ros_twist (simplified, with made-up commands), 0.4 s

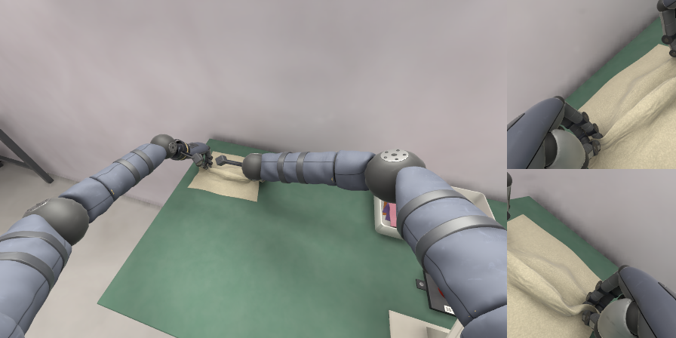R 646 -3 37, 6 5 -100, 98 -21 5, 0, tips 15 45 122, 21 58 126, 4 55 125, -13 50 122, -27 51 109. L 706 178 32, 4 -10 -99, -88 48 -8, 0, tips 16 -46 122, 23 -56 126, 4 -54 124, -13 -49 121, -27 -50 109. Base. Head 0 48. Camera 129 0 661, 67 0 -74, 0 -100 0

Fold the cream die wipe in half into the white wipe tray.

right_twist: {linear: {x: 0.000, y: -0.001, z: 0.064}, angular: {x: 0.00, y: 0.00, z: 0.00}}
right_gripper: {position: 0.000}
right_thumb: {thumb_x: 0.000, thumb_y: 0.000, thumb_z: 0.000}
right_index: {index_x: 0.000, index_y: 0.000, index_z: 0.000}
right_middle: {middle_x: 0.000, middle_y: 0.000, middle_z: 0.000}
right_ring: {ring_x: 0.000, ring_y: 0.000, ring_z: 0.000}
right_little: {little_x: 0.000, little_y: 0.000, little_z: 0.000}
left_twist: {linear: {x: 0.000, y: 0.000, z: 0.067}, angular: {x: 0.00, y: 0.00, z: 0.02}}
left_gripper: {position: 0.000}
left_thumb: {thumb_x: 0.000, thumb_y: 0.000, thumb_z: 0.000}
left_index: {index_x: 0.000, index_y: 0.000, index_z: 0.000}
left_middle: {middle_x: 0.000, middle_y: 0.000, middle_z: 0.000}
left_ring: {ring_x: 0.000, ring_y: 0.000, ring_z: 0.000}
left_little: {little_x: 0.000, little_y: 0.000, little_z: 0.000}
cmd_vel: {linear: {x: 0.000, y: 0.000}, angular: {z: 0.000}}
head: {pan: 0.00, tilt: 0.00}
